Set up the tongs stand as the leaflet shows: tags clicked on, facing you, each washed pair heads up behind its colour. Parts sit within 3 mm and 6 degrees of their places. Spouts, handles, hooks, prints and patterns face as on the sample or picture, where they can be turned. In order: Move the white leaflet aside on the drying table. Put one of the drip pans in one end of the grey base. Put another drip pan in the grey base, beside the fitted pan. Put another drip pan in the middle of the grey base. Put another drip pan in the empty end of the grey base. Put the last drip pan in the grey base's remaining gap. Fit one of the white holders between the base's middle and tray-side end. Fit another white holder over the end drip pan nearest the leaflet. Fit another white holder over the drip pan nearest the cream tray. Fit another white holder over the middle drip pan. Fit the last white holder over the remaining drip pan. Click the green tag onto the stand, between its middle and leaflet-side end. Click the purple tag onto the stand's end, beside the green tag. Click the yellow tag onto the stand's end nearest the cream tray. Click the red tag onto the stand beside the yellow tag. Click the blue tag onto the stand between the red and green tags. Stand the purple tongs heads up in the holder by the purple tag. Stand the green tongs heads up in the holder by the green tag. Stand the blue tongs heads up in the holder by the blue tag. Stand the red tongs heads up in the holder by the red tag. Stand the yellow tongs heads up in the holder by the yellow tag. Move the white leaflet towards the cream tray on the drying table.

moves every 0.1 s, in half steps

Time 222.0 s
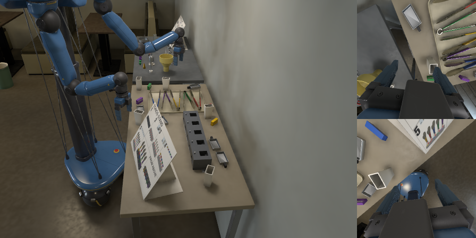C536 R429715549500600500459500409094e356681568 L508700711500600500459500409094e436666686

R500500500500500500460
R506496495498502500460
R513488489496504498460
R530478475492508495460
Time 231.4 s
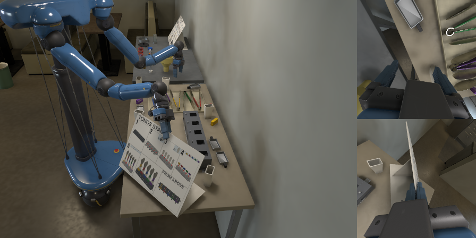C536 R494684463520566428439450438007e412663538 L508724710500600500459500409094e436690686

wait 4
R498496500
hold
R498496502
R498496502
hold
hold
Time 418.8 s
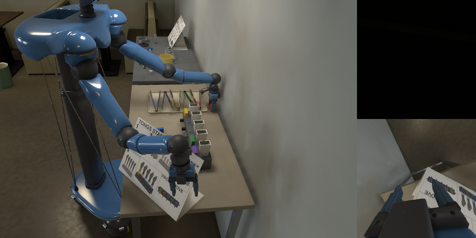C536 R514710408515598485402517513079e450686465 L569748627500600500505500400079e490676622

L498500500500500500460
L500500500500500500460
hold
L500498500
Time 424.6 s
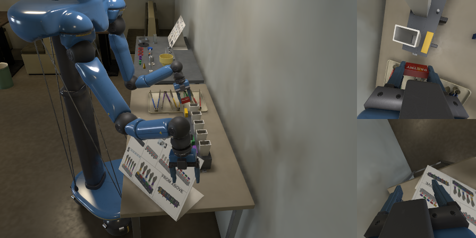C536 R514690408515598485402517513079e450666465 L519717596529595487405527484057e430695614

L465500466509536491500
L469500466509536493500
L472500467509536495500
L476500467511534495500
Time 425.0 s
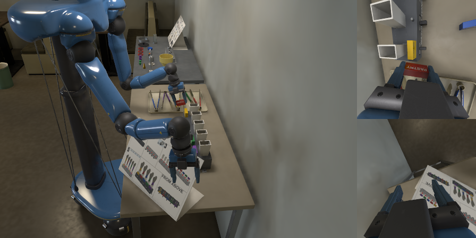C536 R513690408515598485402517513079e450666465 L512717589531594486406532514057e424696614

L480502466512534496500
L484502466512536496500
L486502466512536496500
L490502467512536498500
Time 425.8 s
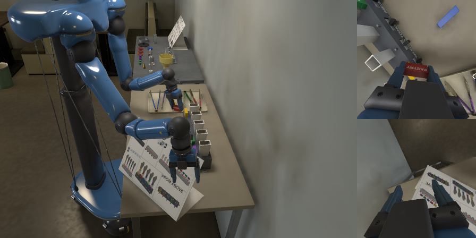C536 R514690408516598485402517513079e450666465 L507718574525596488430527566057e426696611

L508504469513536504500
L512504470513534504500
L514504470511534507500
L519504471511534509500
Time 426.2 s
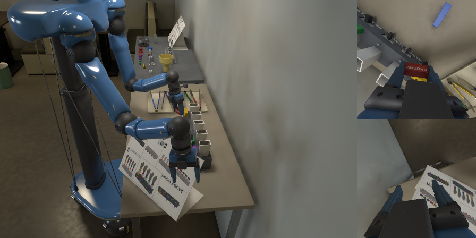C536 R514690408516598485402517513079e450666465 L509719567519598491449518585057e434694606

L525502473511534509500
L529502474511534511500
L531504476510534513500
L533504478508532513500
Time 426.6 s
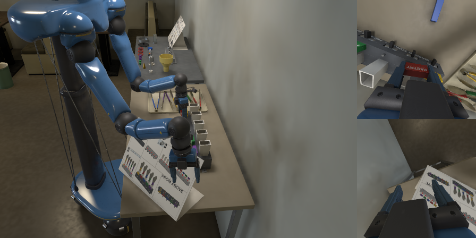C536 R514690408516598485402517513079e450666465 L516720561508600496473506596057e445690600

L534504482507528511500
L528508486505520509500
L521512491503514508500
L510512497
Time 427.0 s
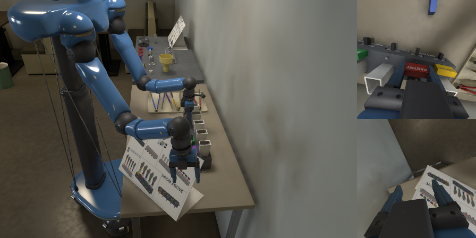C536 R514690408515598485402517513079e450666465 L522723557499600499489500599057e455684595

L502510500
hold
hold
L500500500
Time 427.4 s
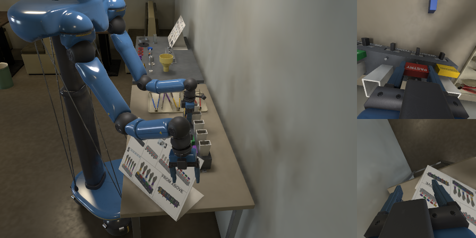C536 R513690408516598485402517513079e450666465 L522724557499600499490501599057e455684595

hold
hold
L498504502502502500500
L498508502
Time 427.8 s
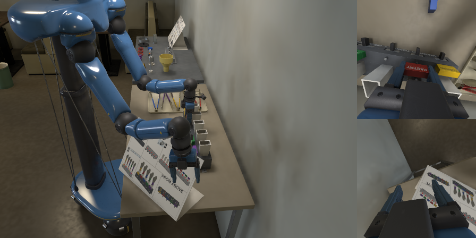C536 R514690408515598485402517513079e450666465 L522725558499600500490500600057e454684595

L498508500
L498508500500500498500
L500506500
L500506500
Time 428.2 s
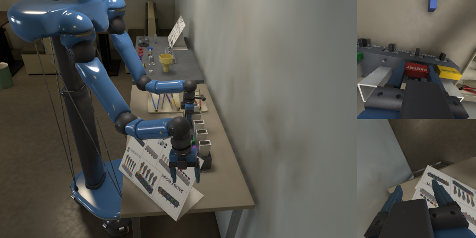C536 R514690408515598485402517513079e450666465 L522726558500600500491500600057e454685595

L500506500
L500506500
L500504500
hold
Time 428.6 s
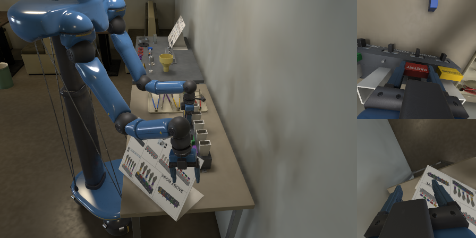C536 R514690408515598485402517513079e450666465 L522728557500600500491500600057e454685595

hold
hold
L500504502
L500510502
L500512500
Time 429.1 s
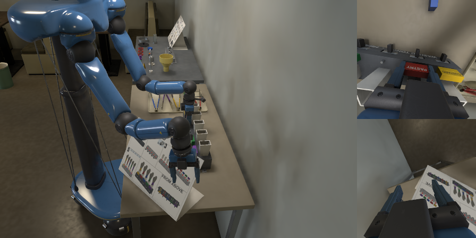C536 R513690408516598485402517513079e450666465 L522729558500600500491500600057e453685595

L500514500
L500518500
L500524500
L500528500
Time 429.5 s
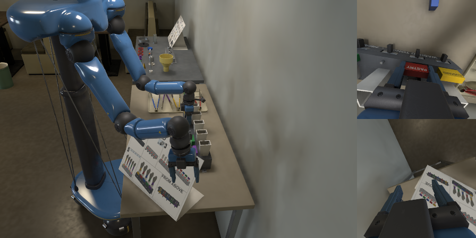C536 R513689409516598485402518513079e450666465 L522729557501600500491500600057e453685595

L500530502
R506502499
L500528502
L500520502
L500510500
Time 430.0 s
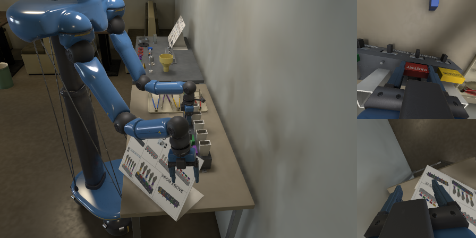C536 R513690408516598485402518513079e450666465 L522729557501600500491500600057e454685595

L500502500
L500494500
hold
hold
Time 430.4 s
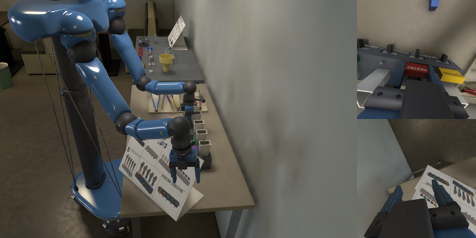C536 R514690408515598485402517513079e450666465 L522729557500600500491500600057e453685595

hold
hold
R499492508499498496500 L500494500500500500514
R498480516497496490500
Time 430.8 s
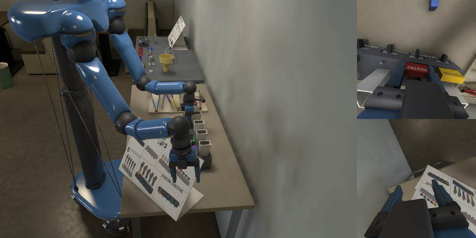C536 R514689409517598485403519513079e450666465 L522729557500600500490500600057e453685595

R496464535496494482500
R495452555495492476500
R496450575492490471500
R497452589492488471500 L498500502
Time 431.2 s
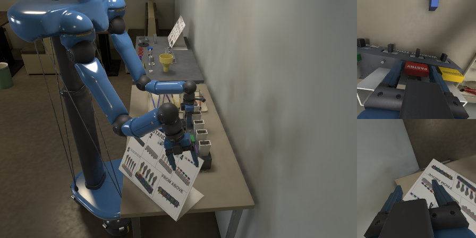C536 R513680420534592482407536506079e444674472 L522729557500600500490500600071e453685595

R494460598492490473500
R495470601495492474500
R493482604495492480500
R491492604496492482500
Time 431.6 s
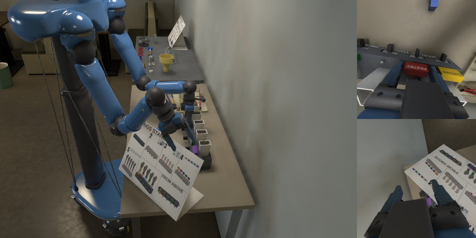C536 R512673443552583480415553497079e437684484 L522729558500600500490500600071e453685595

R491500604498494486500
R489506604499494490500
R489514604499494492500
R489522602499496494500 L500498500
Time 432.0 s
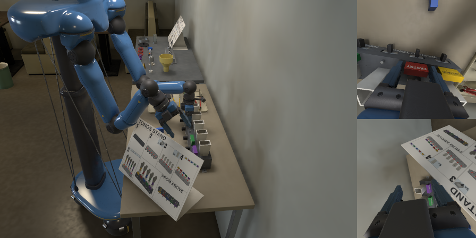C536 R509674466560578481420560492079e428691497 L522729558500600500491500600071e453685595

R487528602500496498500 L500492500
R485530601502496502500 L500482500
R482536597502496504500 L496466502500500498500
R482542597501494506500 L493454507497500494500
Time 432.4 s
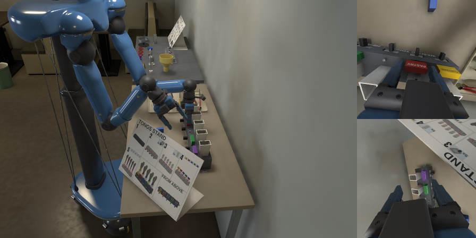C536 R506681488561578483420560490079e418695507 L522724558501600500490500600071e453685595

R480546595501494508500 L486452520492500485500
R478548594503496510500 L483454539489498475500
R477552592504496512500 L489454554488494471500
R475554590504496514500 L502452564488492471500
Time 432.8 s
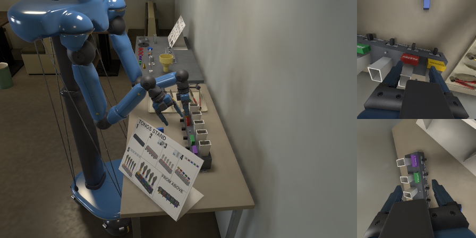C536 R501692509555582486417554488079e409696511 L519714565518598493489509599071e444690602

R475558588502494518500 L519456568491490477500
R475562586503494520500 L530462565496488482500
R472566582505494522500 L533472552496488488500
R468566579505494524500 L529480541497488494500
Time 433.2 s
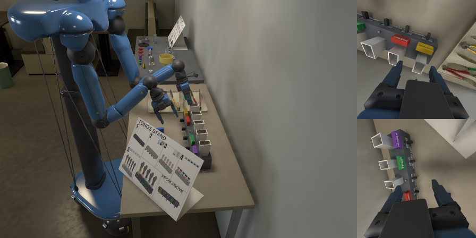C536 R495706528543590489410542486079e406696513 L525705579532594489483517597071e442692607

R466568577505492526500 L522486527499490496500
R463570575506492528500 L512494515500494498500
R459572572506492531500 L505498505
R458572568506490533500 L502498502
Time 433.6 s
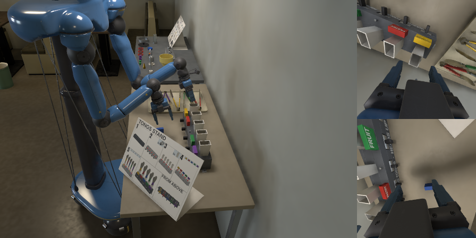C536 R487721545524597494404522482079e408696515 L528703583534593490478518596071e443692608

R459568558506490531500
R462560547508492527500
R472548532507494521500
R482538518504496514500
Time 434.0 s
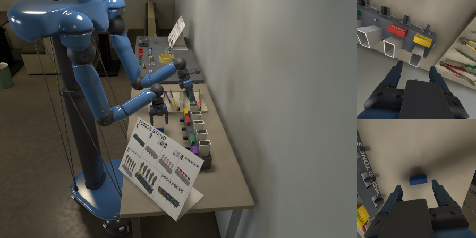C536 R479735556503600499403503476079e410696517 L528703583534593490478518596071e443692608

R491524509501496506500
R496514502500498502500
R500506500
hold
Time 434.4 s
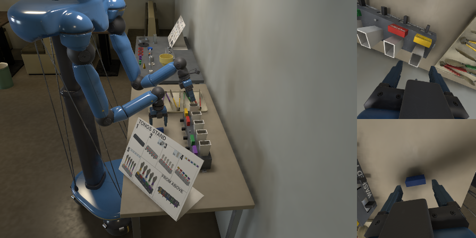C536 R478739557500600500403500475079e410696517 L528703583534593490479518596071e443692608

hold
R502504500
R502512498502500500500
R502524498
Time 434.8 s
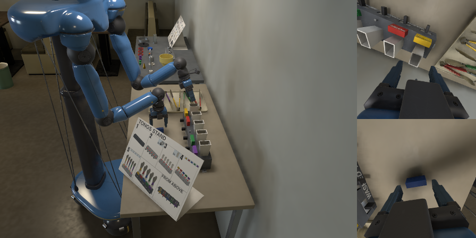C536 R478741557500600500403500475079e410696517 L528703583534593490479518596071e443692608

R502532500
R500530500
R500524500
R500516500
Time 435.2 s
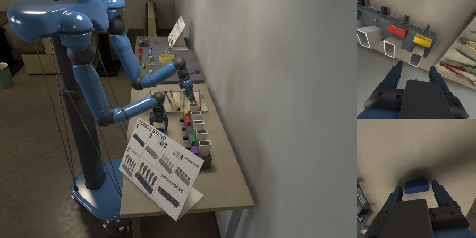C536 R478747557500600500403500475079e410696516 L528703583534593490479518596071e443692608

R500510500
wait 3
R500500500500500500460
R500500500500500500460
R500500500500500500460
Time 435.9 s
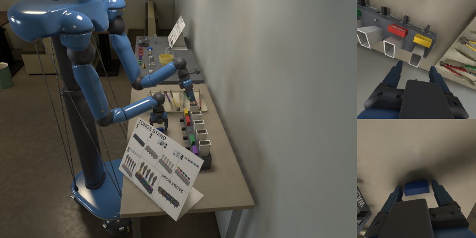C536 R479748557500600500403500475079e410696516 L528703583534593490479518596071e443692608

hold
R500498500500500500460
R500498500500500500460
R500500500500500500490
R498500500500500500490
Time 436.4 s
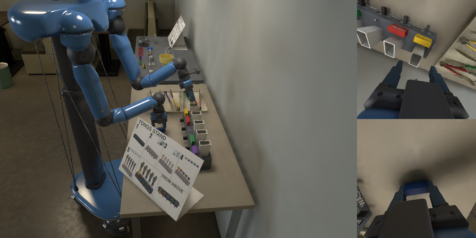C536 R479748557500600500403500475057e410696516 L528703583534593490479518596071e443692608

R498494500500500500490
R500484500
R504476498500494498500
R507474495499488496500
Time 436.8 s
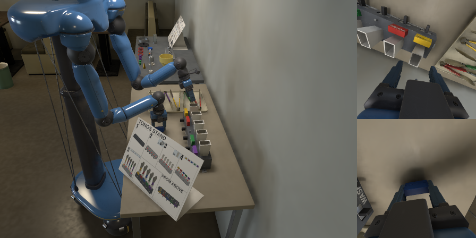C536 R479745557501600500404501473057e410696516 L528703583534593490479518596071e443692608

R513472492499480494500
R521472489499472492500
R523474487499468490500
R522476485499466490500
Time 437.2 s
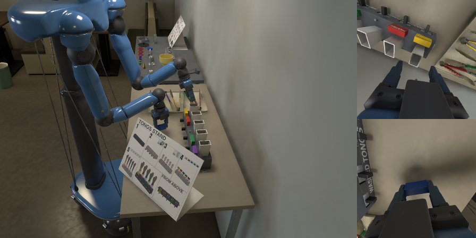C536 R483739554507600501411506455057e410696516 L528703583534593490479518596071e443692608

R524474485499466490500
R526474483499466492500
R526474483497466492500
R528474482497466492500
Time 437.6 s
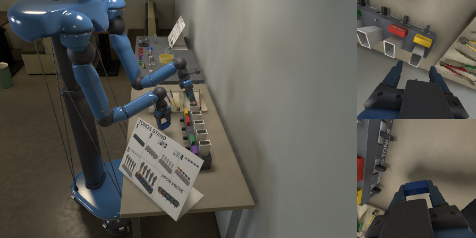C536 R488734551513599502427511433057e411696516 L528703583534593490479518596071e443692608

R530474482497466494500
R532476480498466496500
R534476480496464497500
R538476479496464499500
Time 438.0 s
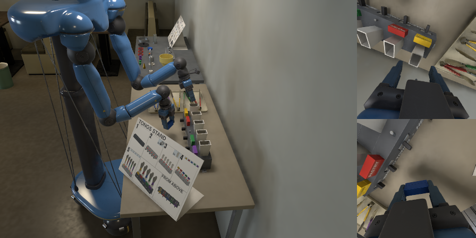C536 R496728546516599504448512415057e416695517 L528703583534593490479518596071e443692608

R540478479494466501500
R544480478494466503500
R548482480495466505500
R550484480495466507500
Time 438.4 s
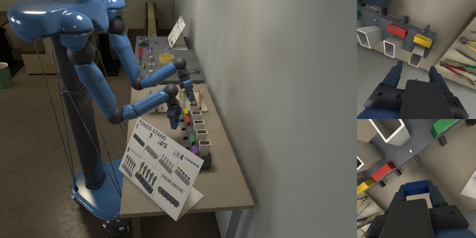C536 R505724541512599504472507404057e426692518 L528703583534593490479518596071e443692608

R552488481495466507500
R554490481495468509500
R554490483493470509500
R552494483493472509500
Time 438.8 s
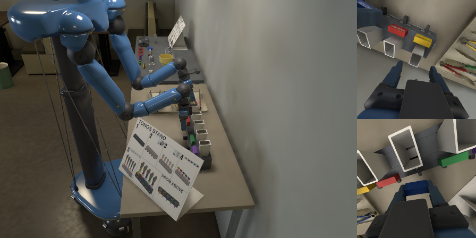C536 R517722537504600502497502400057e440686519 L528703583534593490479518596071e443692608

R541502489495476509500
R527508492499484504500
R516512496498492502500
R506512499
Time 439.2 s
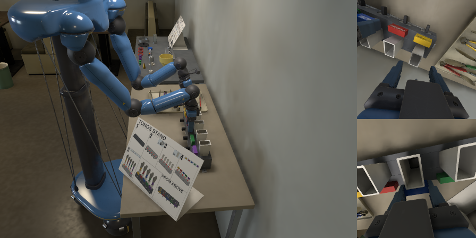C536 R524723535499600500510500401057e448682520 L528703583534593490478518596071e443692608

R500508500
hold
hold
hold
R500502500
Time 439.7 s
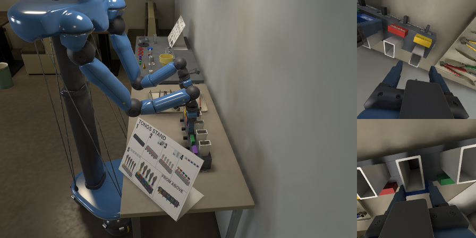C536 R524725535500600499510500401057e448682520 L528703583534593490479518596071e443692608

R500506500502500500500
R500508500
R498506500
R498506500
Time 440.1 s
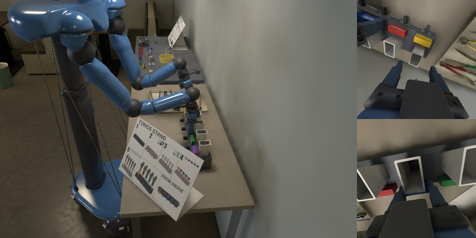C536 R524726535500600500510500401057e448682520 L528703583534593490479518596071e443692608

R500506500
R500506500
R498506500
hold
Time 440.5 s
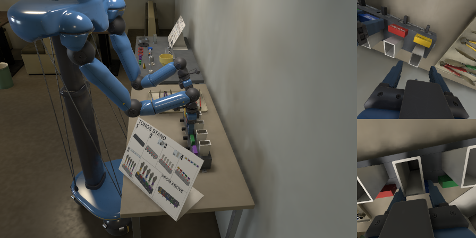C536 R524727535500600500510500401057e447682520 L528703583534593490479518596071e443692608

hold
R500500500
hold
R500500500
R500504500
R500510500
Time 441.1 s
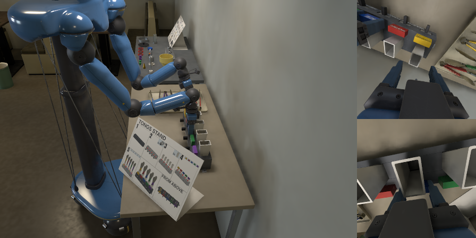C536 R525728535500600500510500401057e447682520 L528703583534593490479518596071e443692608

R498514500
R498514500
R498518500
R498524500
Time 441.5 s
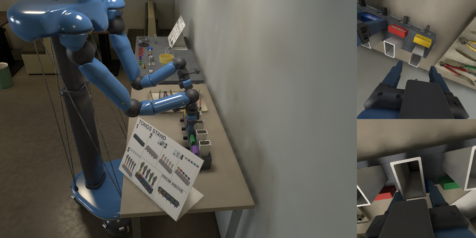C536 R525729535500600500510500401057e447682520 L528703583534593490479518596071e443691608

R498528500
R498530500
hold
hold
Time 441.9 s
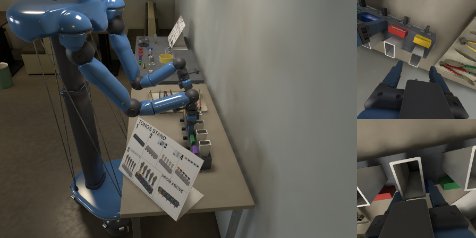C536 R525729535500600500510500401057e447682520 L527703583535593490479518596071e443691608

R498520500
R498510500
R498502502
R498494502500500500500
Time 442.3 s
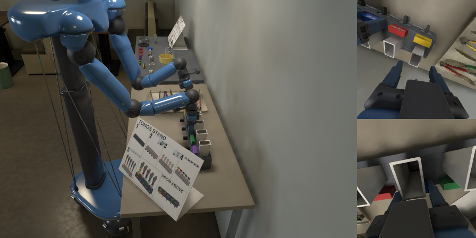C536 R525729535500600500510500401057e447682520 L528704583534593490478518596071e443692608

hold
L498498500
hold
hold
R498494502500500500514 L493504511500496502500
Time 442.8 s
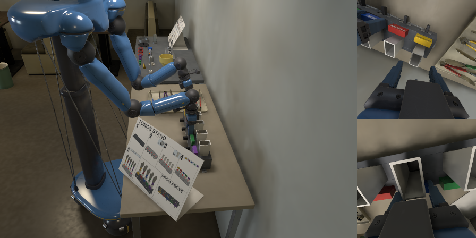C536 R525729535500600500510500401057e447682520 L528703583534594491478518596071e444692608

L487508526500490502500
L478516545502484504500
L469524560505476507500
L466526567505470507500
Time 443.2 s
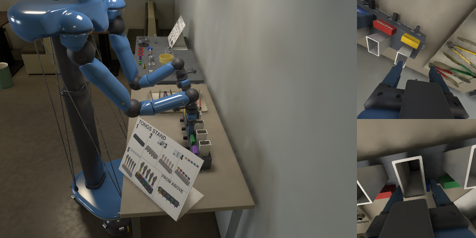C536 R524728535500600500510500401071e447682520 L523708594531595498463514592071e439693611

L466526567505466507500
L468526565507466507500
L467524561509466507500
L467522557509466505500
